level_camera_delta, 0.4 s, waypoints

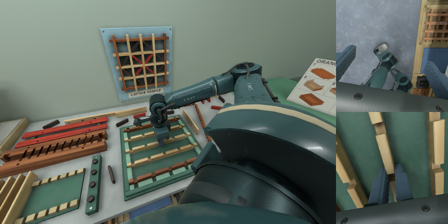R -36 463 368, 0 100 0, -33 0 94, 11. L -463 346 -203, 0 100 0, -11 0 99, 110. Base. Head -50 38. Camera 492, 0 62 79, 100 0 0

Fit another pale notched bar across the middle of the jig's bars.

R503471502500501500516 L500500500 B500500500
